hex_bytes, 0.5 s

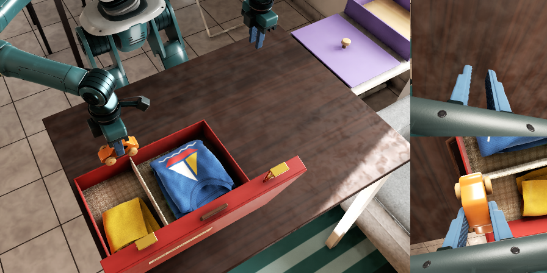R -218 783 543, 0 100 0, 48 0 -87, 30. L 157 785 937, 0 100 0, 53 0 -85, 22. Base. Camera 924, 0 81 59, 100 0 0

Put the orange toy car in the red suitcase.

62D9939897F77FD7B9C7A800800800800800800CCF800800800
